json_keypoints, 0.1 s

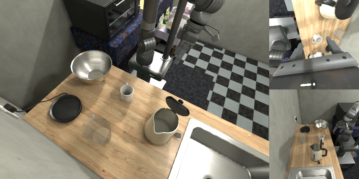R 381 283 356, 29 -10 -95, 94 24 26, 82. Camera 874 326 772, -48 -24 -84, -50 86 5
{"arm": {"points": [346.4, 294.7, 470.6, 333.4, 270.1, 343.2, 428.8, 294.9, 369.5]}}

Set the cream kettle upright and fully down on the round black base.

{"arm": {"points": [353.8, 317.4, 450.0, 346.7, 308.7, 321.0, 438.1, 302.2, 352.9]}}
